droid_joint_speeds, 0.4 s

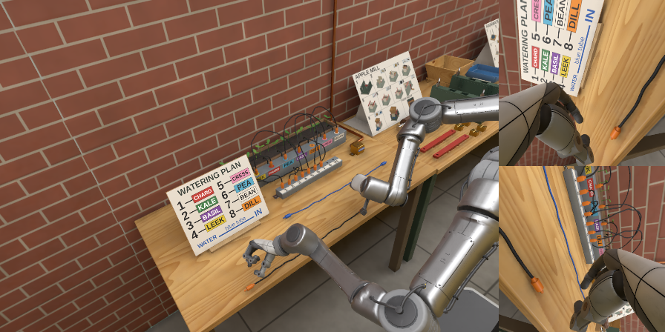R joints 88 -11 -103 85 62 -113 102, 480 151 90, 0 -67 -74, 100 0 0, 11, tips 16 31 122, 18 70 124, 7 47 80, -11 44 71. L joints -15 66 -5 103 9 -51 20, 479 728 89, 0 67 -75, -100 0 0, 11, tips 16 -31 122, 18 -70 124, 7 -47 80, -11 -44 71. Torso joints 763. Base. Camera -105 1003 1003, 70 -39 -60, -56 -82 -12

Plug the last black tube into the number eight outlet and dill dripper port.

[0.00, 0.01, 0.00, 0.01, 0.00, 0.00, 0.00, 0.89, 0.000, 0.000, 0.000, 0.000, 0.000, 0.000, 0.000, 0.000, 0.000, 0.000, 0.000, 0.000, 0.00, 0.00, 0.00, 0.01, 0.00, -0.01, 0.00, 0.89, 0.000, 0.000, 0.000, 0.000, 0.000, 0.000, 0.000, 0.000, 0.000, 0.000, 0.000, 0.000, 0.000, 0.000, 0.056, 0.000]
